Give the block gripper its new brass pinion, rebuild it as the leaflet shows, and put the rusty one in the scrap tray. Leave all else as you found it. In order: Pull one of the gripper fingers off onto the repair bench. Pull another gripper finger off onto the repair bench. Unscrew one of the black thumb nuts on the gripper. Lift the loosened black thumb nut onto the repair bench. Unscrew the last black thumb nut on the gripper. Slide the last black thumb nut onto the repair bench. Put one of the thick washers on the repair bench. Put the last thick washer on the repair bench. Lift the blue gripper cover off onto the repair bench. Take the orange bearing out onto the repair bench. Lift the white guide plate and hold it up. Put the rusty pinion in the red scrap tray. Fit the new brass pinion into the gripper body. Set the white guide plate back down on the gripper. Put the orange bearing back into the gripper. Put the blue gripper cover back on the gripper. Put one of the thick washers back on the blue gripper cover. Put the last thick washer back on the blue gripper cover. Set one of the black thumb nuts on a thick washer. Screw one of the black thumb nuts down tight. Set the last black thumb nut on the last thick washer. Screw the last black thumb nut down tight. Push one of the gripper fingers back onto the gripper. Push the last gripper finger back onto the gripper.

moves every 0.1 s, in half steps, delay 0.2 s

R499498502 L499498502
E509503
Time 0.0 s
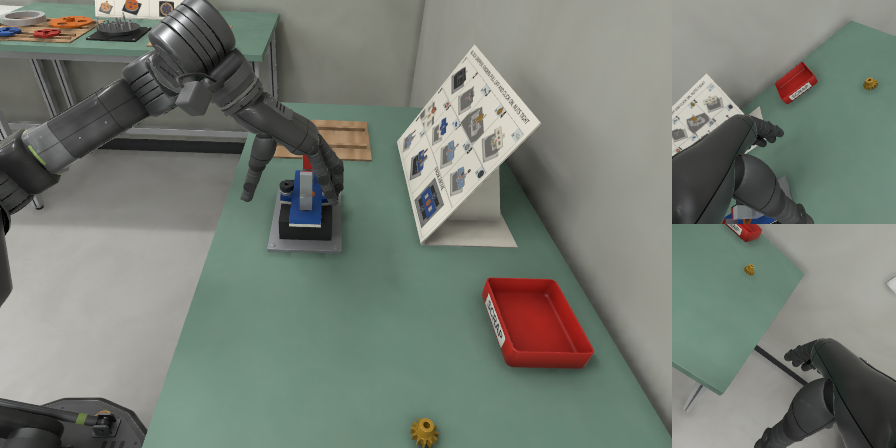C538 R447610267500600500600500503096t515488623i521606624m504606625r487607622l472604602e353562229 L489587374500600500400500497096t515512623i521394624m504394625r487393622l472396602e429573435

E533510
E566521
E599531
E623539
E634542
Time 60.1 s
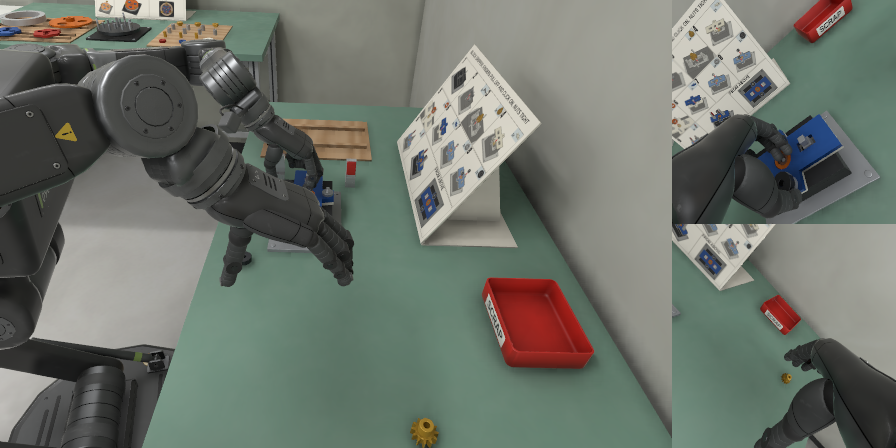C538 R490585335500600500597500524096t515488623i521606624m504606625r487607622l472604602e410540273 L484618424500600500400500500039t514481625i523428625m506428625r490460566l479461560e432585497

L495498571
L499500575
L522500546m499507499e482496520
L547498502i499507499m500502500e514492484
L545498454i500501500m500500501
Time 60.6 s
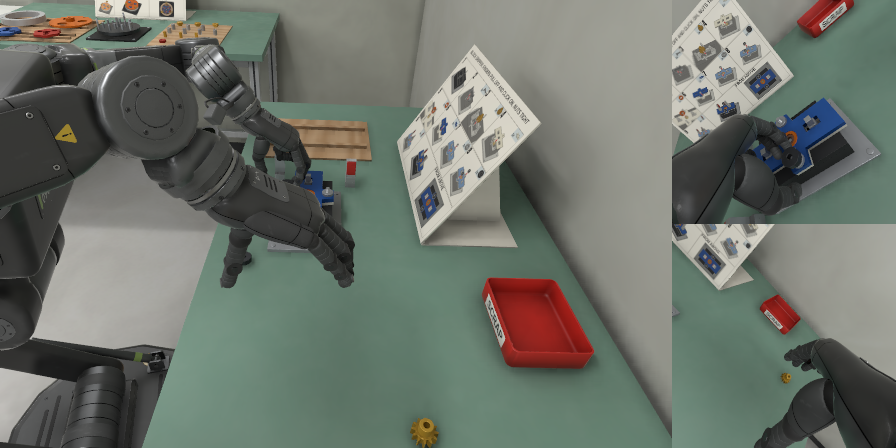C538 R490585335500600500597500524096t515488623i521606624m504606625r487607622l472604602e410540273 L479618433500600500400500500039t515478624i524423626m506427625r490460566l479461560e425586506

L517500425
L476498434m500499500
L447496462t508493500
L451498510t503497500
L475498547t501499500
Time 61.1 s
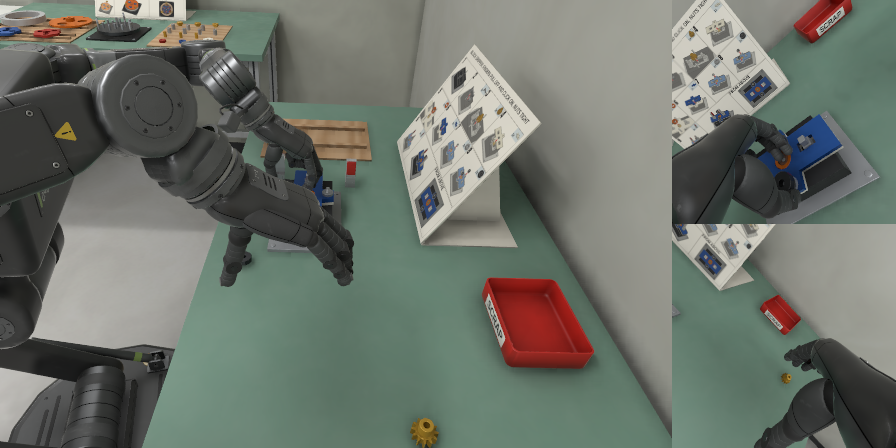C538 R490585335500600500597500524096t515488623i521606624m504606625r487607622l472604602e410540273 L484618424499600500400499500039t513481625i523428625m506428626r490460566l479461560e432586497

L495498571t499500500e458498553
L499500573m499507499e456496554
L508500545m499507499
L519500504i499507499m500502500
L521498471i500502500
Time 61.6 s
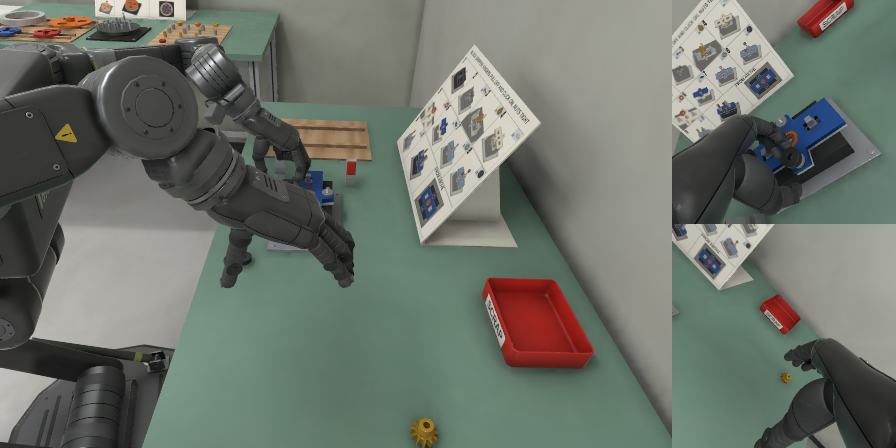C538 R490585335500600500597500524096t515488623i521606624m504606625r487607622l472604602e410540273 L479618433500600500400500500039t515478624i524422626m506426625r490460566l479461560e425586506

L511498460m500499500
L501498474i500499500
hold
hold
hold
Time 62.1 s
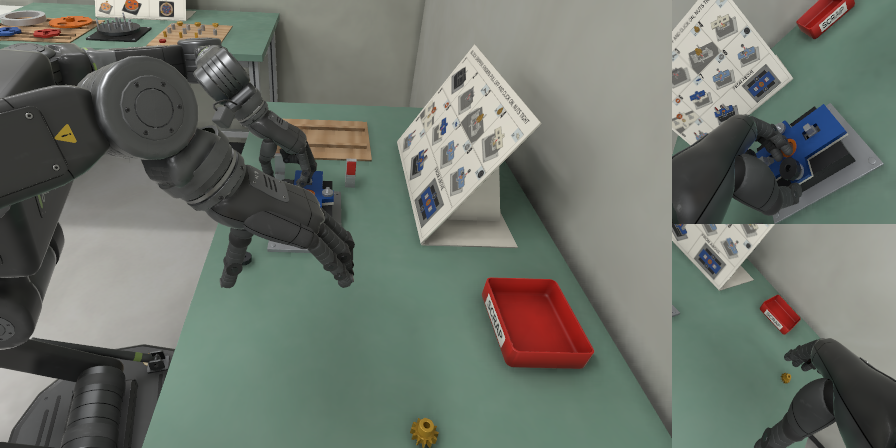C538 R490585334500600500597500524096t515488623i521606624m504606625r487607622l472604602e410540273 L482618428500600500400500500036t515479624i524428626m506428625r490460566l479461560e429586501

hold
L498498518
L502496534
L514496531
L525498505
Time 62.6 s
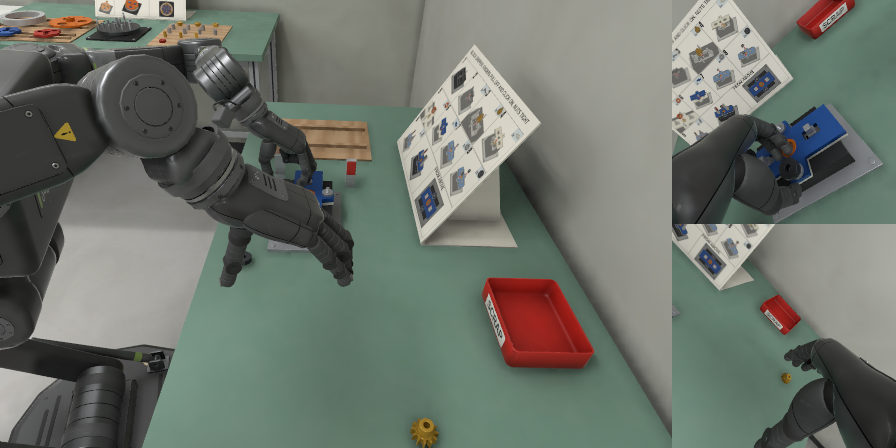C538 R490585335500600500597500524096t515488623i521606624m504606625r487607622l472604602e410540273 L482618430500600500400500500036t515479624i523428625m506428625r490460566l479461560e428586502

L520498463
L504498431
L470496435t504498500e528494464
L447496464t509492500e509494489
L453498514t503497500e485498522
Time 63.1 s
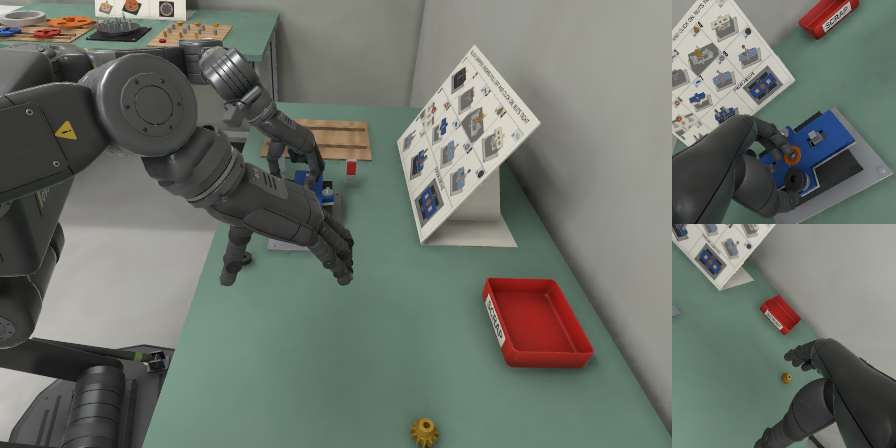C538 R490585335500600500597500524096t515488623i521606624m504606625r487607622l472604602e410540273 L485618427499600500400499500043t508486624i523428625m506428625r490460566l479461560e431586499

L478498551t500499500e469502542
L495498571t499500500
L501500570m499507499
L525500539m500506499
L548498496i499506500m500501500
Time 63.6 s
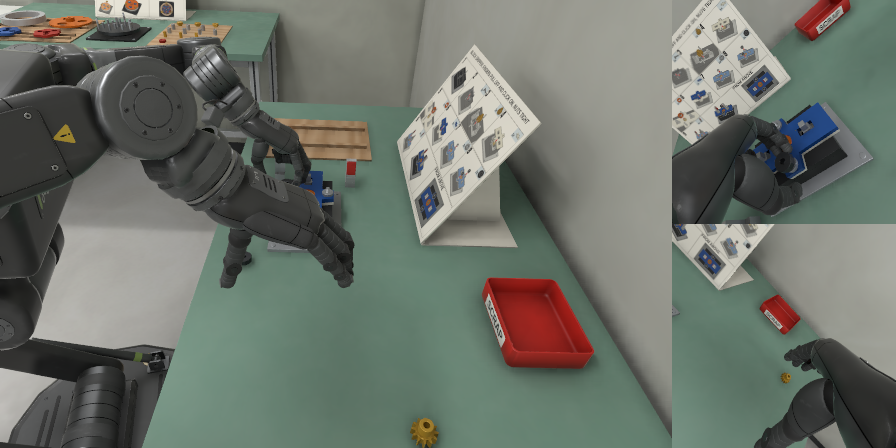C538 R490585335500600500597500524096t515488623i521606624m504606625r487607622l472604602e410540273 L479617429501600500400501501040t515478624i525423626m506424626r490460566l479461560e427585504

L542498451500500500500i500502500
L513498426i500501500
L472496435i500499500e529494460
L447496464t508492500e509494489
L453498514t502497500
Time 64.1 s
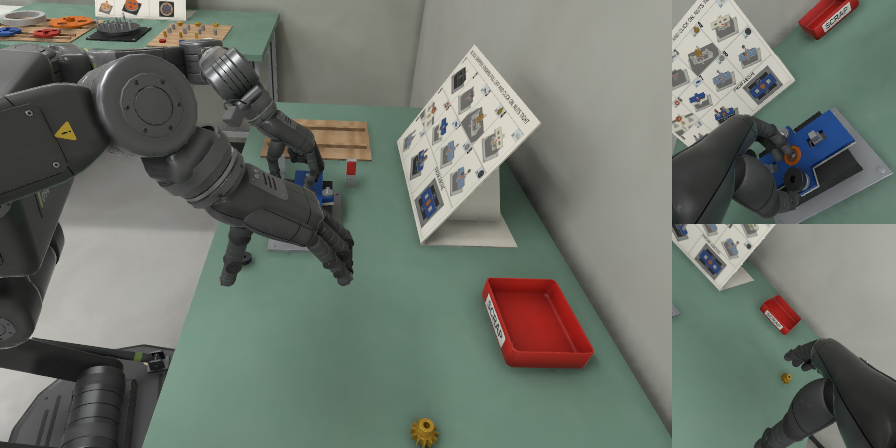C538 R490585335500600500597500524096t515488623i521606624m504606625r487607622l472604602e410540273 L485618427499600500400499500042t508486624i523429625m506428625r490460566l479461560e431586499

L478498551
L495498573
L501500572
L525500541i499505499m499506498
L548498496i499506499m500501500
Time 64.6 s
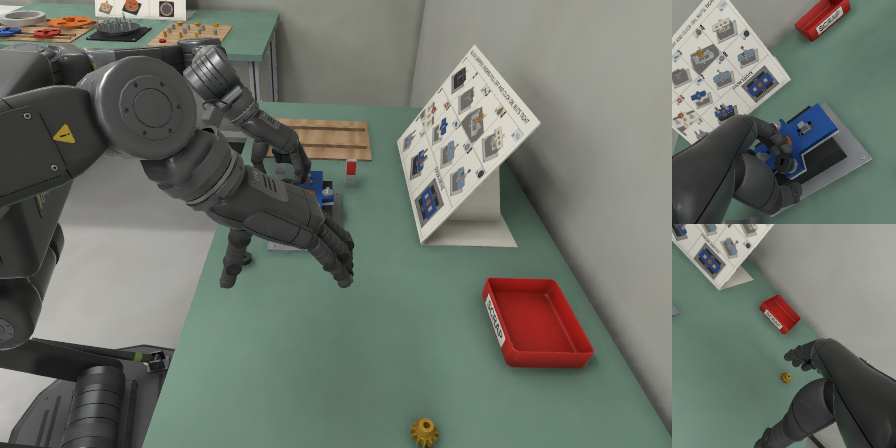C538 R490585334500600500597500524096t515488623i521606624m504606625r487607622l472604602e410540273 L479617429501600500400501501040t515478625i525423626m507423626r490460566l479461560e427586503

L542498451i500502500
L513498426i500500501e545492442
L472498437t503498500i500499500e528492462
L448496466t506492500e509494489
L454498516
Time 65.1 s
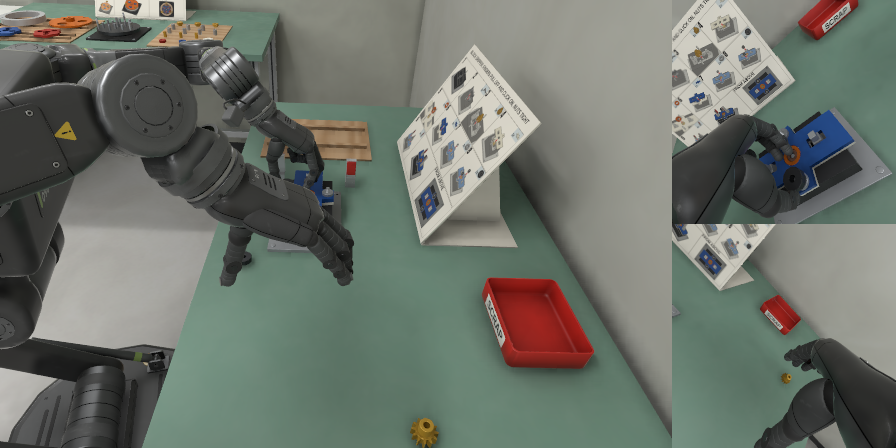C538 R490585335500600500597500524096t515488623i521606624m504606625r487607622l472604602e410540273 L485618427499600500400499500043t510485625i524428626m506428626r490460566l479461560e431586499

L478496551t500499500
L495498571
L501500570m498507498
L525500539t500501500i499505500m499506498
L548498498i499507500m500501500
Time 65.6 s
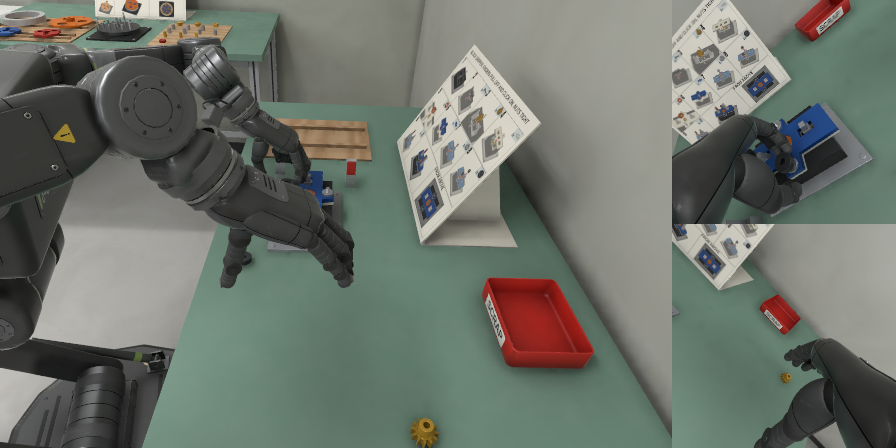C538 R490585334500600500597500524096t515488623i521606624m504606625r487607622l472604602e410540273 L479617429501600500400501501040t515478625i525423626m507423627r490460566l479461560e427586503

L542498451i500502500
L517498427e545492442
L487498445i500499500
L472498481t507492500
L474500519
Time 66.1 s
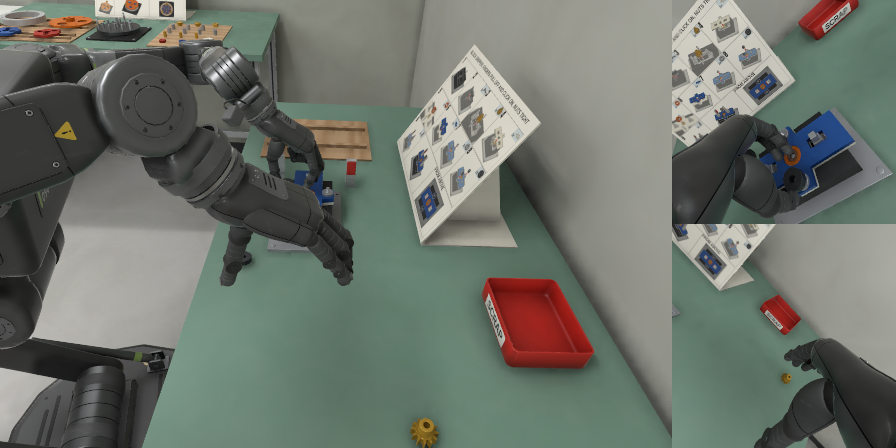C538 R490585335500600500597500524096t515488623i521606624m504606625r487607622l472604602e410540273 L486618427499600500400499500043t509486625i524429625m506428626r490460566l479461560e431586499

L486498538t500499500
L495498529
hold
hold
L500498500t500496500i500504500m500503500
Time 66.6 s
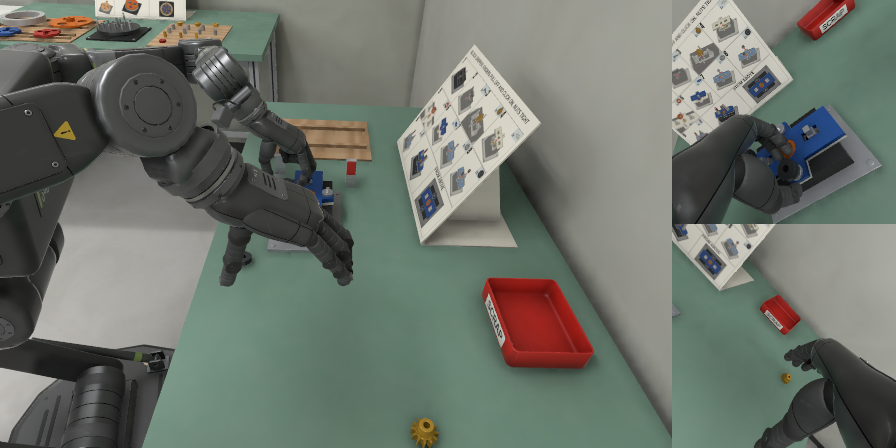C538 R490585335500600500597500524096t515488623i521606624m504606625r487607622l472604602e410540273 L482618429500600500400500500036t515479625i524428626m506428626r490460566l479461560e429586501

Lt500494500i500506500m500506500
Lt500494500i500506500
Lt500494500i500506500m500506500
Lt500497500i500506500m500506500
Lt500500499i500501500m500506500
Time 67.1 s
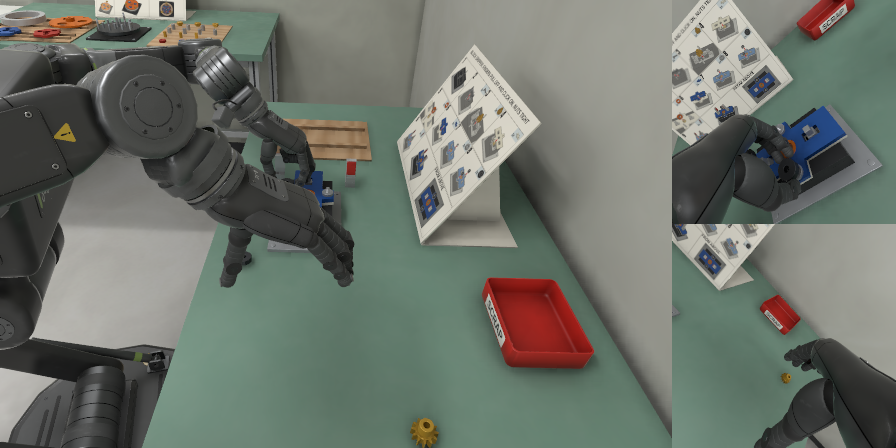C538 R490585335500600500597500524096t515488623i521606624m504606625r487607622l472604602e410540273 L482618428500600500400500500026t515474625i524433626m506433626r490460566l479461560e429586501

Lt500493498i500504499m500503499
Lt502480494i499509497m500507496r500500497l500500498
Lt503470489i498514495m499511494
Lt502476492i498511496m499510495r500500497l501500497
L498498502500498500500i498511496r500500497
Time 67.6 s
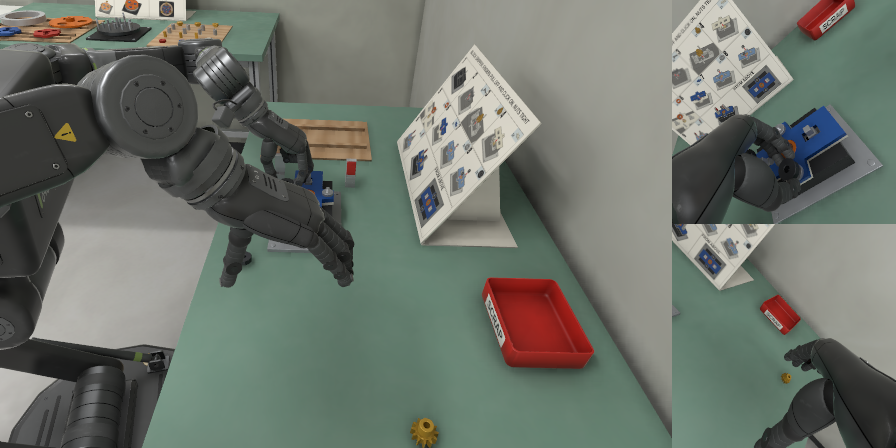C538 R490585335500600500597500524096t515488623i521606624m504606625r487607622l472604602e410540273 L482618428500600500400500500021t515472624i524436626m506437626r490460566l479461559e429586501

L498494502500484500500t502477492i498512496r500500497l501499498
L498492502500464500500t502476492m500510496r500500497l500500498
L498492500500432500500t502475491r500500497l500500498e535470454
L498496498500404500500i498513496m500511495l500500498e544430434
L498496498500388500500t502473490m500512495r500499497l500499498e544402418
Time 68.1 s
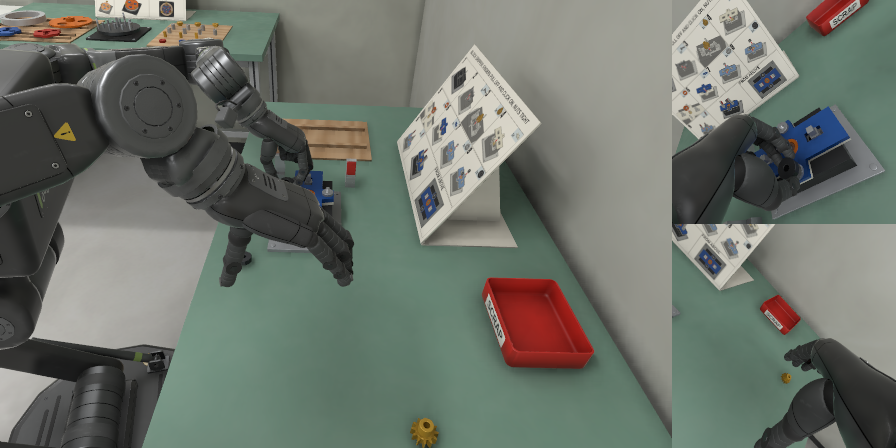C538 R490585335500600500597500524096t515488623i521606624m504606625r487607622l472604602e410540273 L482617429500600500401500489019t516471624i524437625m505437625r490460561l479460555e431585499

L498496502502390500500t503470489i497515495m500513494l500499498e534400417
L496496502502428498500t503469488i497516494m500514494l500499498e519436443
L496496502502470500500r499499499
L497498504500494500500l500499499
L498498504
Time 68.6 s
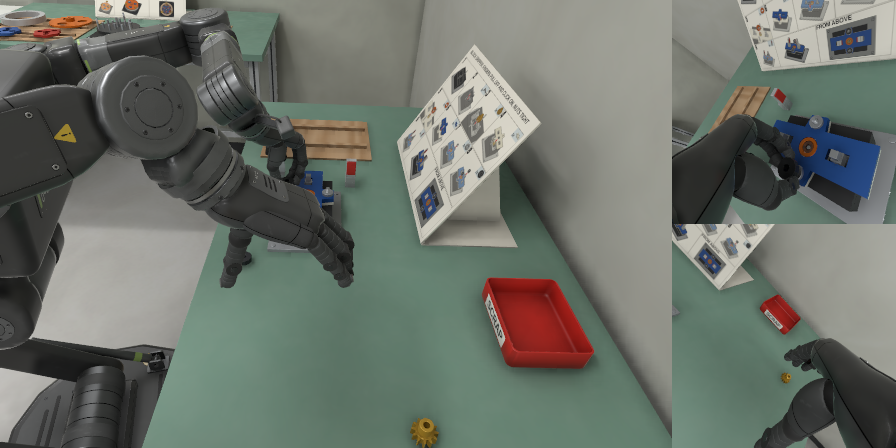C538 R490585334500600500597500524096t515488623i521606624m504606625r487607622l472604602e410540273 L482617428501600500440500420019t515470624i524437625m506437625r490459557l479459552e440567482

Lr500499499
L498494500t503472489i497514495m499513494
L498486500t503474490i497513495m499512494r500498499e498480496
L487484490500506500500t503475491i497513496m500511495e495466495
L466488470500514500500t503476492i497512496e494448485
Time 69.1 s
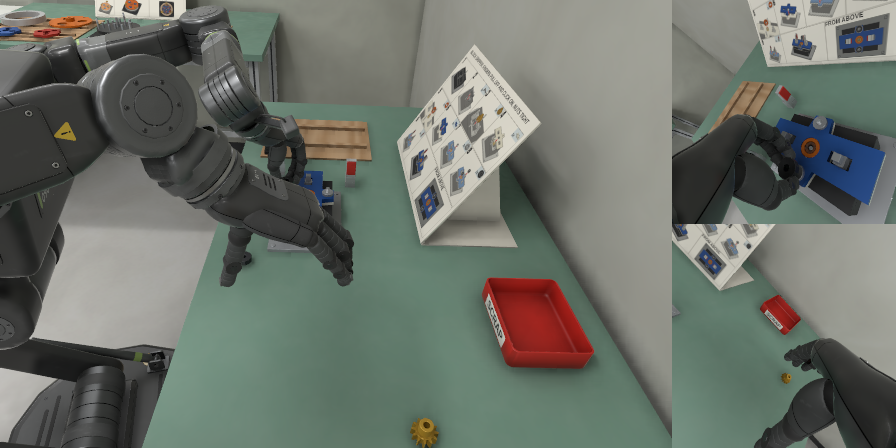C538 R490585335500600500597500524096t515488623i521606624m504606625r487607622l472604602e410540273 L482617429500600500443500418019t515470624i525437625m506437625r490458556l478458551e440566482

L445498448500522500500t503477492m500510496e495438472
L427506430500526500500e494428452
L422526425500526500500t502478492e501448441
L429548432500524500500e513490444
L448574454500524500500e521526457
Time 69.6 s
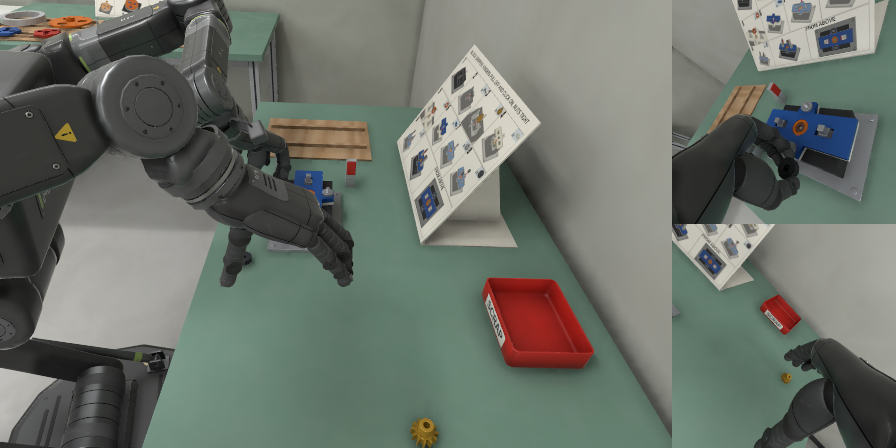C538 R490585335500600500597500524096t515488623i521606624m504606625r487607622l472604602e410540273 L473616419501600500432501427019t516471624i524436625m506437625r490457556l478458551e438553476

L475584479498524500500e518542484
L492580497498520500500e516552498
L498556502e512548503
L498532502t500489497i499506498m500505498
L500510500500500500500t501500500i500501500m500501500
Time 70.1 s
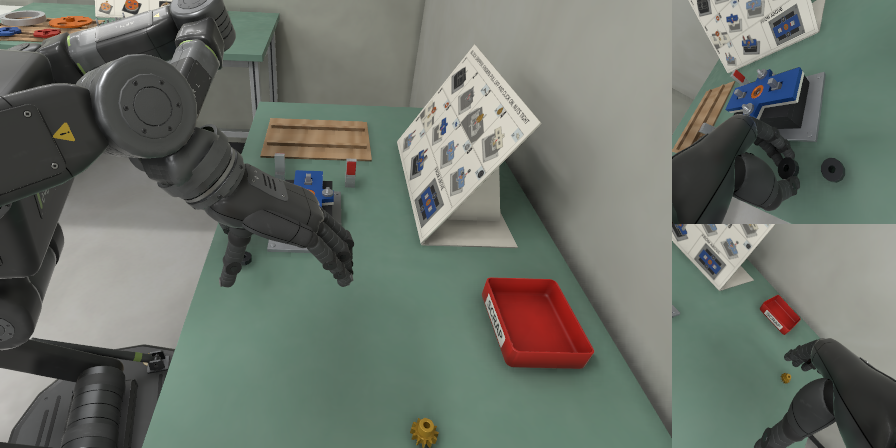C538 R490585335500600500597500524096t515488623i521606624m504606625r487607622l472604602e410539273 L462633408501600500419501442019t516471624i524436625m506437625r490457556l478458551e442558468

Lt500501500i500499500m500499500
Lt500501500i500498500m500498500
Lt500501500i500498500m500497500
Lt500502500i500497500m500497500
Lt500508500i500492500m500492500r500502503l501502502
Lt500511500i500491500m500491500r500501503l500501503
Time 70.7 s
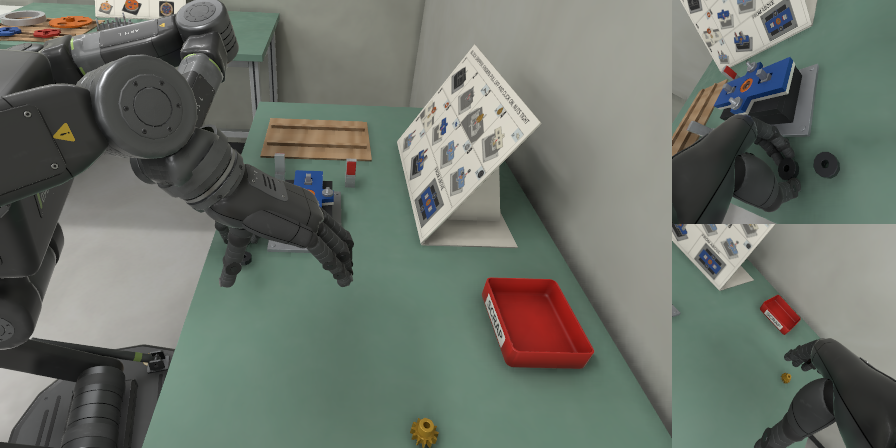C538 R490585335500600500597500524096t515488623i521606624m504606625r487607622l472604602e410540273 L462637409501600500418501443024t516473624i524434626m506434625r490457556l478458551e443562468

Lt499508500r500502507l501502506
Lt499502500r500500504
Lr500500502l500500503
Lt500499500r500500502l500500502
Lm501500500l500500502
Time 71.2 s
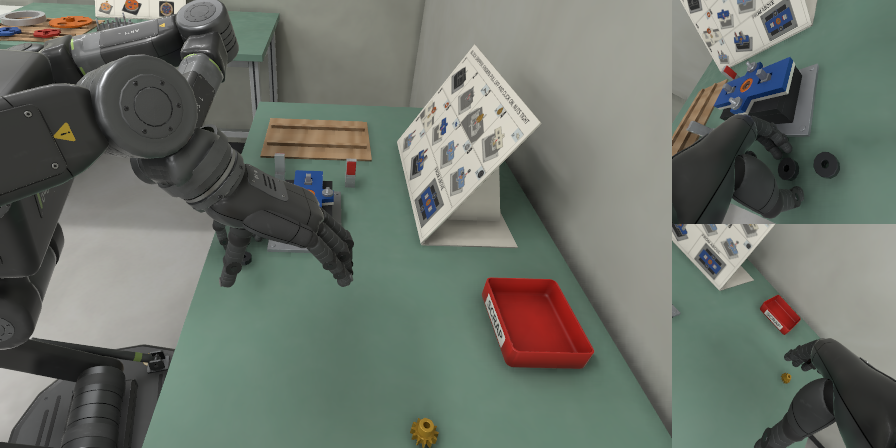C538 R490585335500600500597500524096t515488623i521606624m504606625r487607622l472604602e410540273 L462637409501600500418501443044t515483625i524425626m506425625r490459562l479461557e443562468

Lr500500502
Lr500500502
hold
Lr500501501
L498494502r500501501
L498472502
L502442504
L515416510500506500500
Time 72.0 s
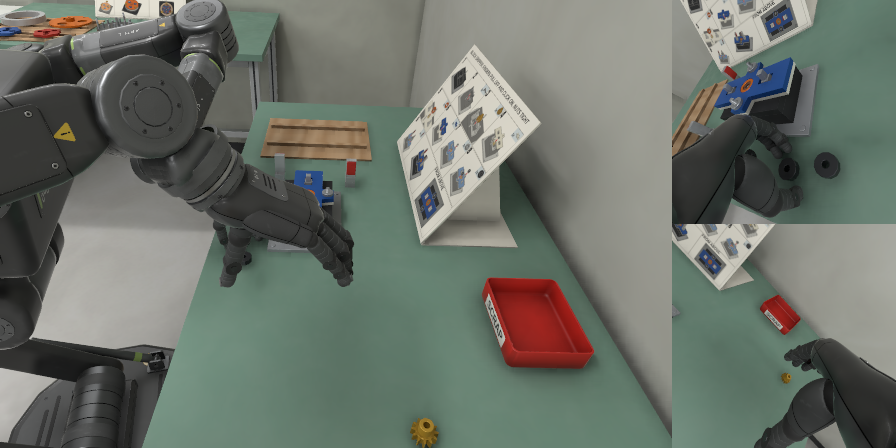C538 R490585335500600500597500524096t515488623i521606624m504606625r487607622l472604602e410540273 L462637409501600500418501443043t515482624i524425626m507424625r490460566l478461559e443562468

L533406520500512500500
L556418533500516500500e470458552
L575440541500516500500e474476551
L575466541500516500500e481494543
L565486535500516500500e488502532
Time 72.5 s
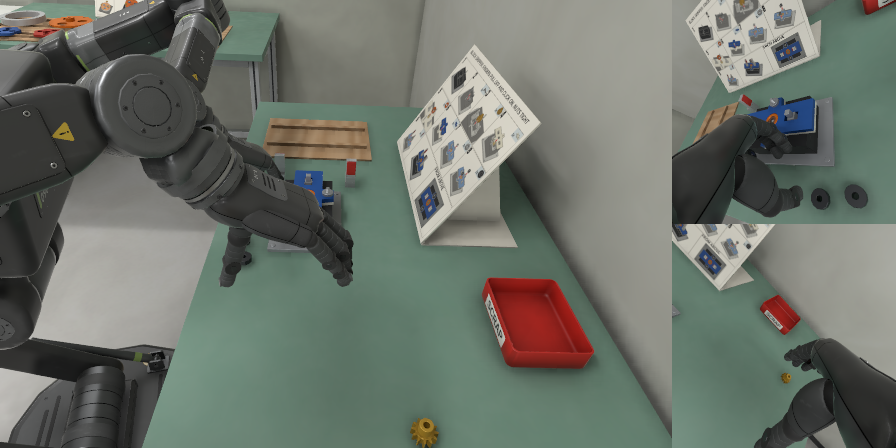C538 R490585335500600500597500524096t515488623i521606624m504606625r487607622l472604602e410540273 L471617413501600500413501450043t515482624i524425626m507424625r490460566l478461559e438552476

L537496522500510500500e494506519
hold
hold
hold
L498498502
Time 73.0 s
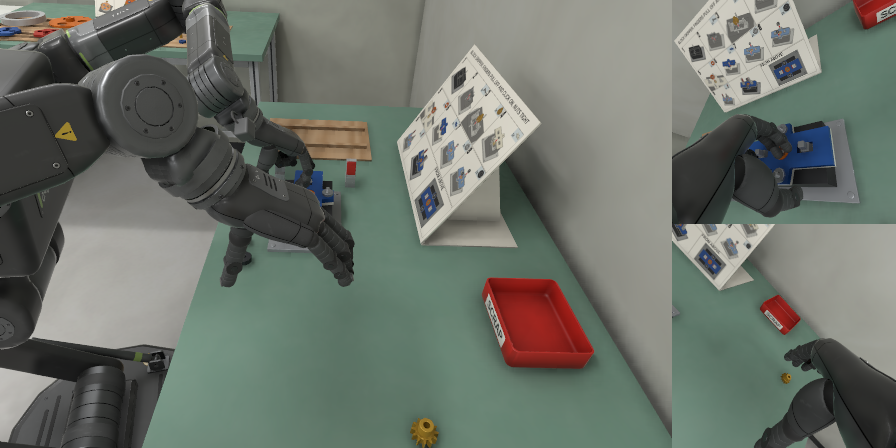C538 R490585335500600500597500524096t515488623i521606624m504606625r487607622l472604602e410540273 L482614419500600500409500458043t515482624i524425626m507424625r490460566l478461559e435552483

Lt500501500i499499500m500501500
Lt500507501i498491501m499510495
Lt500518501i495480501m498525479
Lt500525499i494474498m499530459
Lt500523498i493480497m501520461
Lm501505475
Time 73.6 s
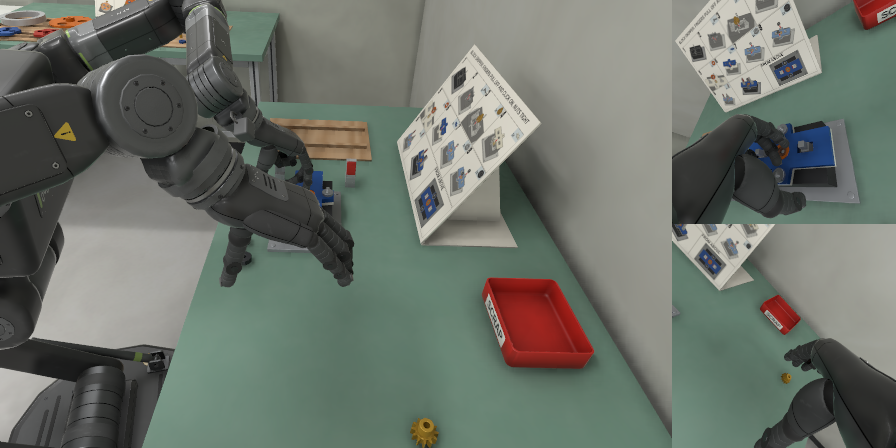C538 R490585335500600500597500524096t515488623i521606624m504606625r487607622l472604602e410540273 L482614419500600500409500458049t515489626i522415627m505437618r490460566l478461559e435552483

Li498496499m501502491
Lm500501494
Lm500501495
L505494505500504500500t500490501i500505501
L518484512500508500500t500485501i499511501
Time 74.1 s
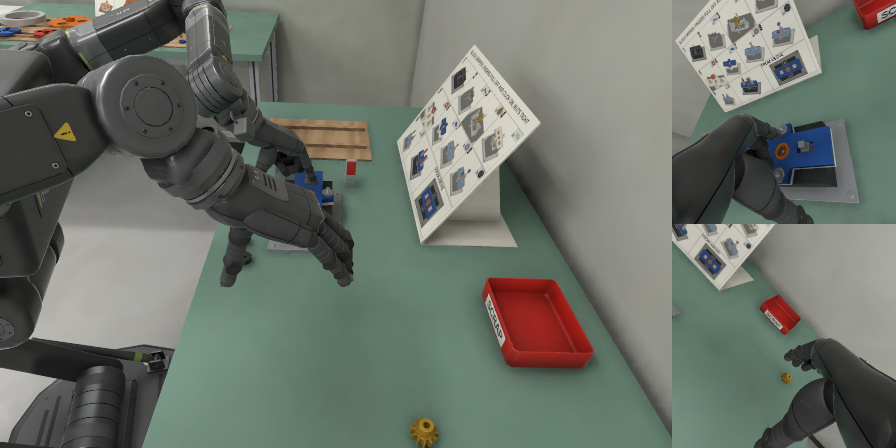C538 R490585335500600500597500524096t515488623i521606624m504606625r487607622l472604602e410540273 L482614419500600500409500458071t515512623i515395624m506457576r490460566l478461559e435552483

L537480522500510500500t500485499i499512501
L558484533500512500500t500488493i500509499
L571500540500512500500t500488485i500510491
L574518541498512500500t501490484i501512484e502524514
L558534533498512500500t501491489i501511484
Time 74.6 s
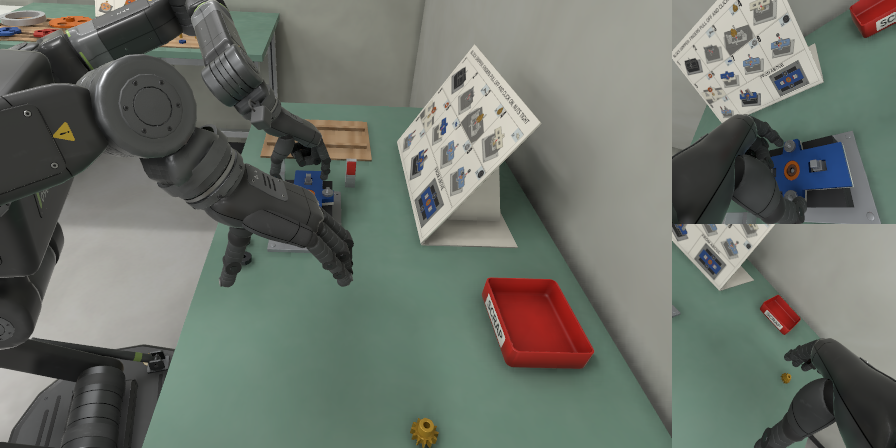C538 R490585335500600500597500524096t515488623i521606624m504606625r487607622l472604602e410540273 L490612423500600500407500464047t515494622i515408625m506457574r490460566l478461559e434553486

L533540520500512498500t501490495i501509490
L511532509500510498500t501495499i501504497
L500516502t500497499i501504498m500500499r500500499
L498502500t500501500i500502500m500500501r500500501
Lt500499500i500504500r500500501
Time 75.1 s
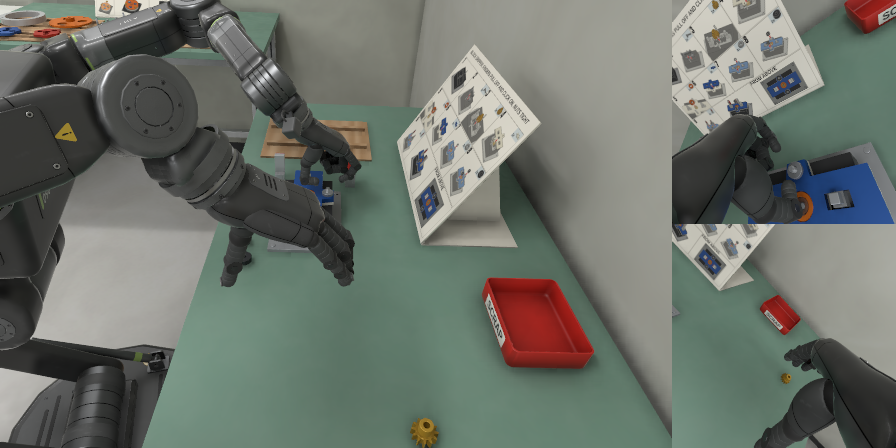C538 R490585335500600500597500524096t515488623i521606624m504606625r487607622l472604602e410540273 L502620429499600500403499474023t517479607i516425608m506457574r490460566l478461559e435559489

Lt500498500m500500501
Lt500499500i500501500r500500499
Lt501496499i501505499m500500498r500500498l500500499
Lt500499500i500501500m500500499r500500499l500501500
L496496500t500498499i500503499
Lt500501500i500498500m500500501r500500501
